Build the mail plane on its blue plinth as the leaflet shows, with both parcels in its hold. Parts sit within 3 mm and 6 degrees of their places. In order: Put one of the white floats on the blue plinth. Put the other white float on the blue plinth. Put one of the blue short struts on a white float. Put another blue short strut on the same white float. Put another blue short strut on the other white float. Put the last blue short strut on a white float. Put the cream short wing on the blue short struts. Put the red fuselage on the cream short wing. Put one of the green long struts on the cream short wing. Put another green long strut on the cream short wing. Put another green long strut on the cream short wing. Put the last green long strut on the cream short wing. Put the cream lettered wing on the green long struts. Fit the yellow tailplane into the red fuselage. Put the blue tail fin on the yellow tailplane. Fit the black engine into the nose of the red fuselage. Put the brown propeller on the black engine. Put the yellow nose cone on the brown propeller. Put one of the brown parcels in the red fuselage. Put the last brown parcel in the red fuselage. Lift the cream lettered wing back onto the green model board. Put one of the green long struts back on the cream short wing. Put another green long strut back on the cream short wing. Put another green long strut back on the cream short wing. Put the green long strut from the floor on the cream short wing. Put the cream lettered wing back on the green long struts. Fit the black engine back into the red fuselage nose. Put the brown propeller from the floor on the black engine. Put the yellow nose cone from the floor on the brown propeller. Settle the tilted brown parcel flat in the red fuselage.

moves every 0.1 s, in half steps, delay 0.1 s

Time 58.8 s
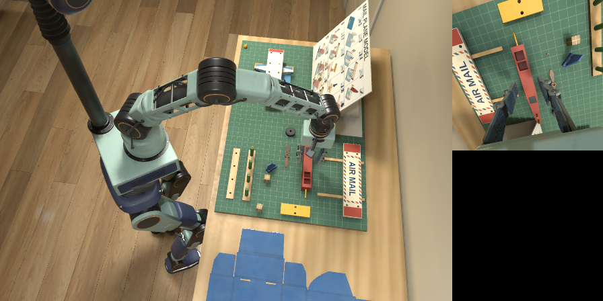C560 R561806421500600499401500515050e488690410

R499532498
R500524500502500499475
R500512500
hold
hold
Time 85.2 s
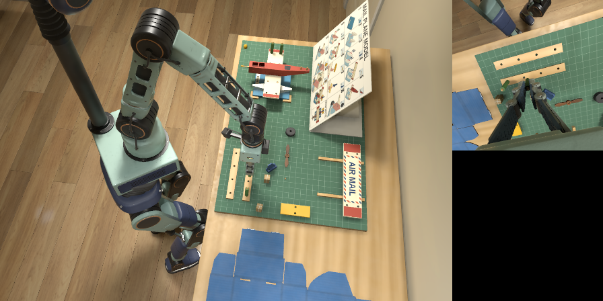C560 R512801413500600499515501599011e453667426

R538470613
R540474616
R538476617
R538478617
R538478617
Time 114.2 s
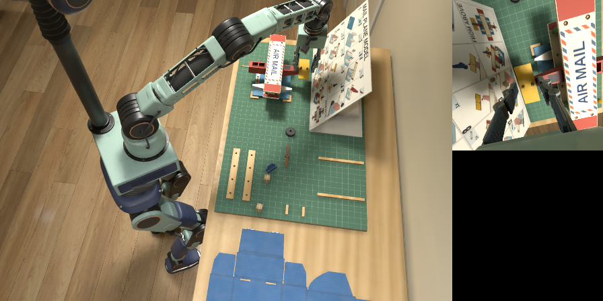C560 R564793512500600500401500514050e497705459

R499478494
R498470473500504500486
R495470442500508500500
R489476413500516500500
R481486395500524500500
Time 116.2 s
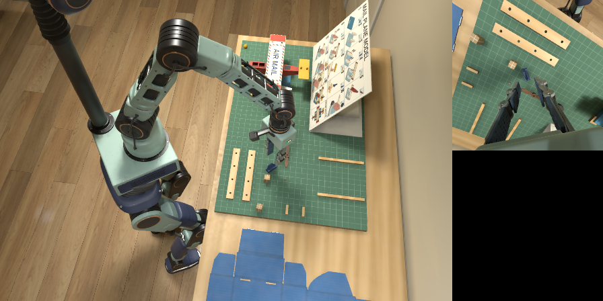C560 R531802422501600500443501582036e466672422

R498512497
R499502498500500500500
hold
hold
R501522502
R501542502501498502500
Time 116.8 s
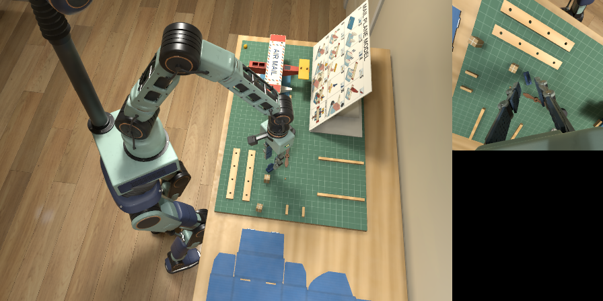C560 R530805421501600500443501582036e467673420

R501546502
R500540500
R500532500
R500524500500500500475
R500512500
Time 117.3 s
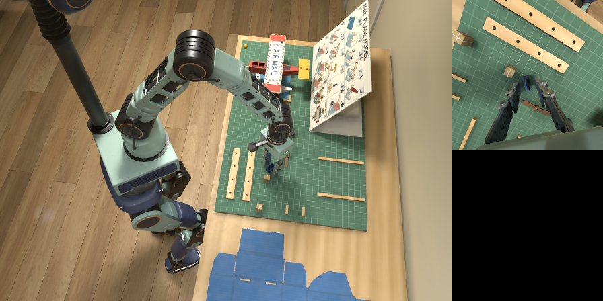C560 R531815421500600500442500582036e475678419

hold
hold
hold
hold
R500498500
R501484502500500500494
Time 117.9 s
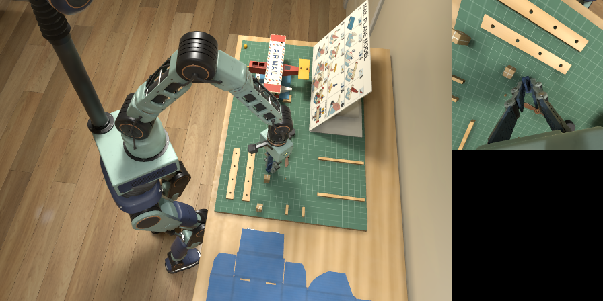C560 R531817421500600500442500582015e476679419

R503468510500496500500
R516456535500484500500
R526452559500470500500
R532456572500452500500
R532462576500438500500
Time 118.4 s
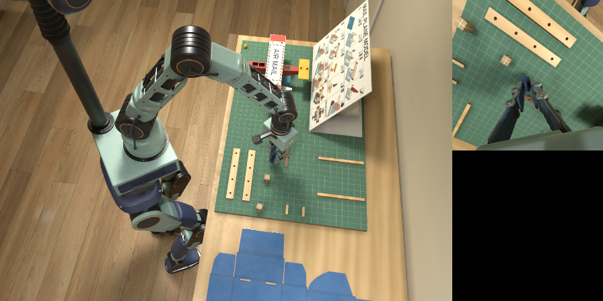C560 R534808429500600500432500574015e472676422

R534466580500432500500
R533470578502432499500
R532470579502432499500
R530472580502432499500
R531474582502432499500
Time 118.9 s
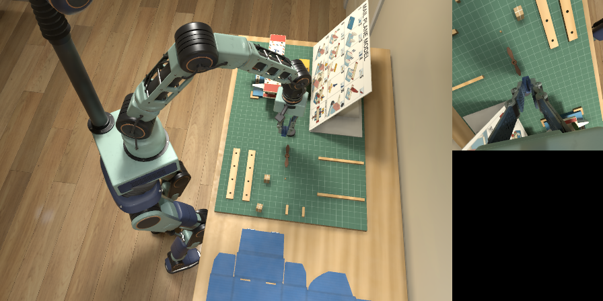C560 R544797452500600500401500513015e477679426

R533476581502432499500
R531476582499432498500
R529476583499432498500
R528476584502430499500
R529478583502430499500
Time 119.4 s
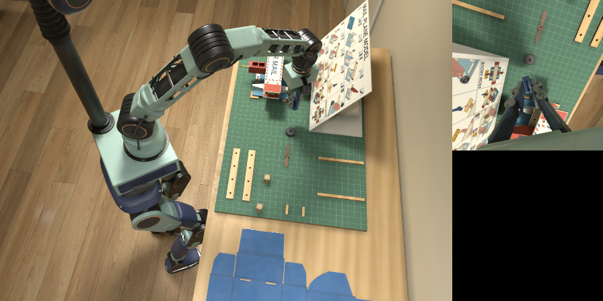C560 R552791473500600499410500456015e484684431

R529480583502432499500
R529482586502432499500
R528484588500432500500
R528486588500434500500
R526494585501448497500
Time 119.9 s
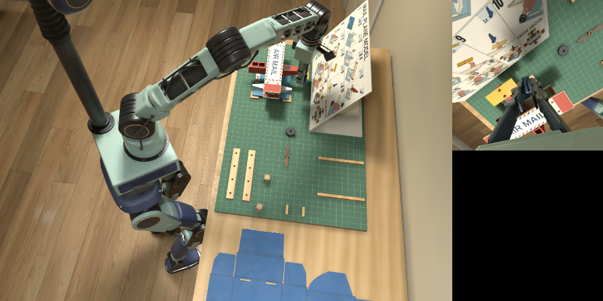C560 R559785496500600500457500410015e495696440

R522502575501464497500
R514512550502482499500
R507522524502494499500
R504514507
R501504502
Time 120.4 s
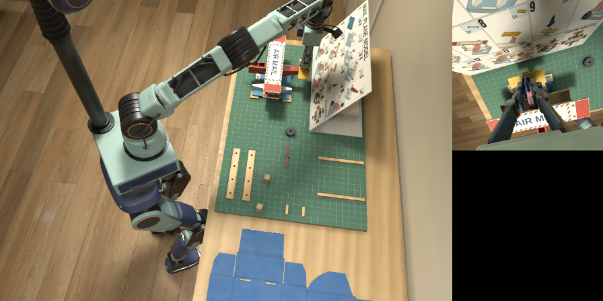C560 R564788513500600500485500401015e501708453

hold
hold
hold
R499502498500502500500
R499504498499502498500
R501508497
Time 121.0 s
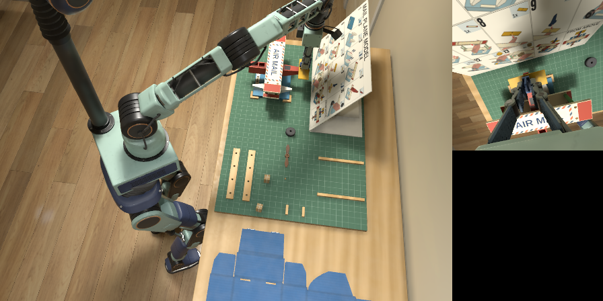C560 R564788513501600500484500401015e501708453

R500510500
R500510500
R500510500
R500510500
R500510500
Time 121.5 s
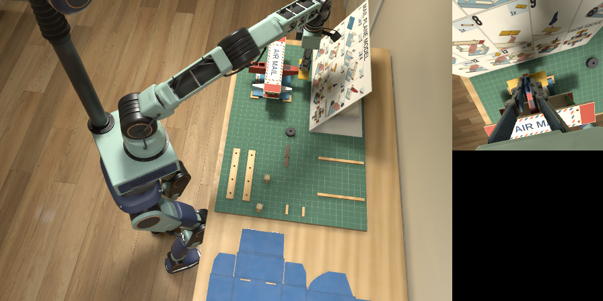C560 R564791513501600499484500401015e501708453

hold
hold
hold
R500500500500500500513
hold
hold
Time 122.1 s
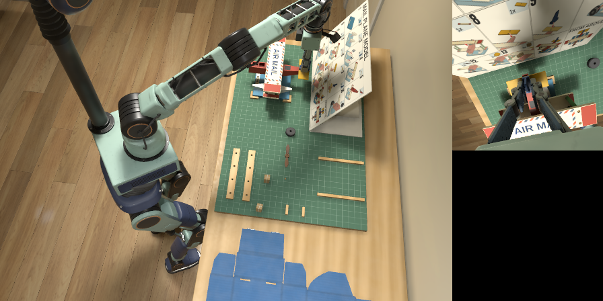C560 R564791512501600499484500401017e501708453

hold
R500490500
R500472500
R500452500
R498440497498502501500
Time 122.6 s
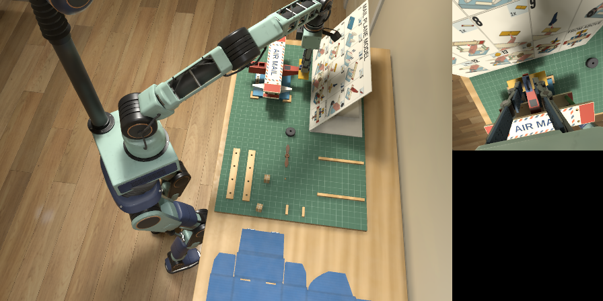C560 R564789512501600500484500401028e501707453

R493444476498508501528
R486460446500518500500
R479486415502528499500e477442427
R474512392501538502500e469442414
R472536384501544502500e466448420
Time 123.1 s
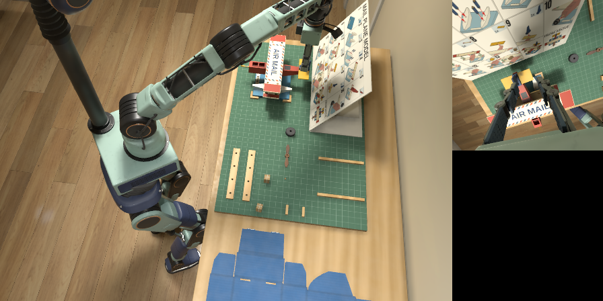C560 R561777501502600499471500404052e496697444

R472550384501546502500
R471558394501546502500
R473568397499546503500
R477576409498540501500
R480584421498536501500
